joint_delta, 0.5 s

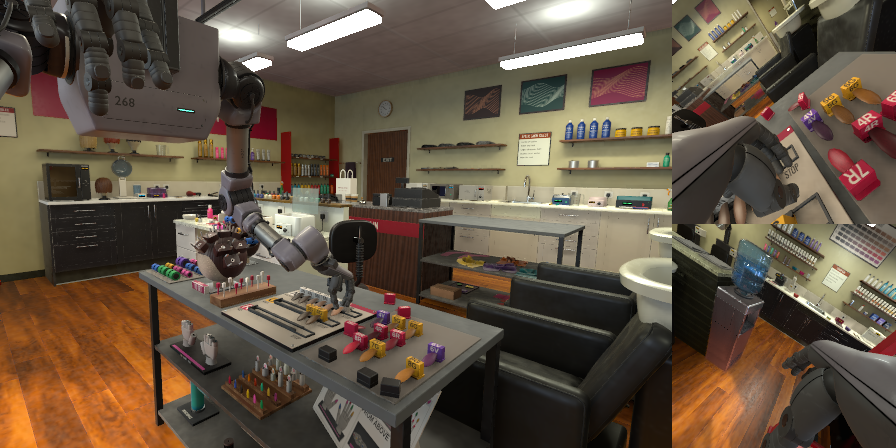R joints 39 21 114 -151 109 -166, 541 -209 504, 6 12 -99, 100 3 7, 96, tips 15 -12 123, 26 105 124, 5 106 125, -16 106 122, -40 102 103. L joints -31 12 100 -29 -73 104, 205 445 67, 1 2 -100, -4 -100 -2, 21, tips 15 -28 124, 22 -64 125, 5 -64 125, -12 -42 58, -28 -39 53. Torso joints 603. Base. Camera 891 -312 431, -68 72 -13, 73 69 1

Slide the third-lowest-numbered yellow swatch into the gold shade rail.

L662586369609507431511t500505500i501494500m500494500r500501508l500502506
